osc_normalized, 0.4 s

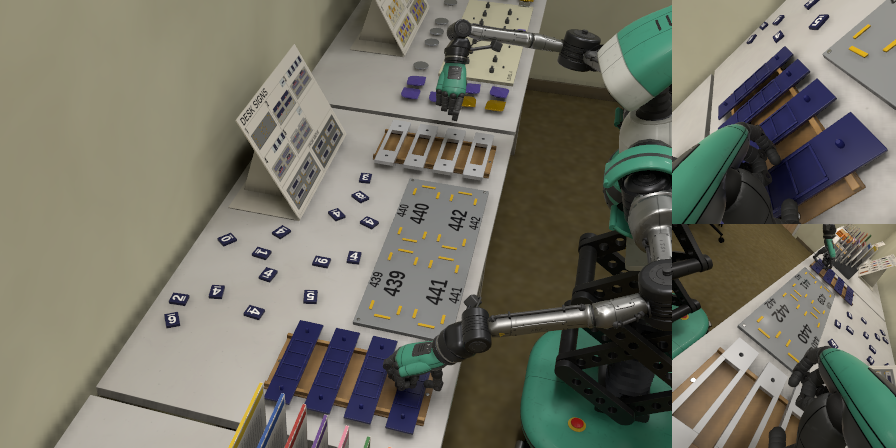R 545 -252 908, -2 -1 -100, -11 99 -1, 30, tips 16 16 107, 16 77 107, 6 44 74, -10 40 66, -21 39 60. L 452 598 795, 0 2 -100, -100 -2 0, 25, tips 16 -19 107, 16 -74 107, 6 -44 72, -10 -40 64, -22 -39 58. Base. Camera 274 1651 2023, 24 -75 -62, -95 -30 0

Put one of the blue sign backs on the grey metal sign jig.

[0.000, 0.000, 0.000, 0.000, 0.000, 0.000, 0.38, 0.000, 0.000, 0.000, 0.000, 0.000, 0.000, 0.000, 0.000, 0.000, 0.000, 0.000, 0.000, 0.000, 0.000, 0.000, 0.013, -0.132, 0.174, 0.000, 0.000, 0.000, 0.80, 0.006, -0.022, -0.007, 0.004, 0.009, -0.004, 0.000, -0.001, -0.025, 0.000, -0.003, -0.016, 0.005, -0.007, -0.016, 0.000, 0.000, 0.000]
